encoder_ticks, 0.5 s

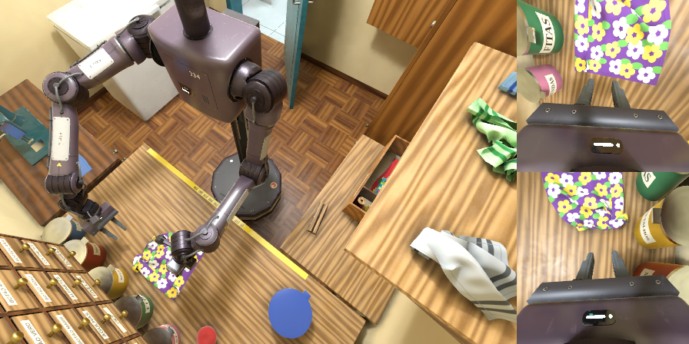R joints 85 22 -118 56 -37 27 46, 645 -94 950, 13 45 -88, 99 -1 14, 32. L joints 20 5 2 82 -46 -78 -44, 606 200 941, 35 -7 -93, -94 -4 -35, 33. Torso joints 861. Base. Camera 481 486 1879, -33 -25 -91, -54 84 -4
3017,2295,709,2690,1628,2351,2569,32,2276,2101,2074,2985,1522,1161,1545,33,861,0,0,2048

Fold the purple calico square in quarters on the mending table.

3016,2293,708,2687,1628,2352,2569,32,2176,2034,2144,3067,1463,1082,1563,33,861,0,0,2048
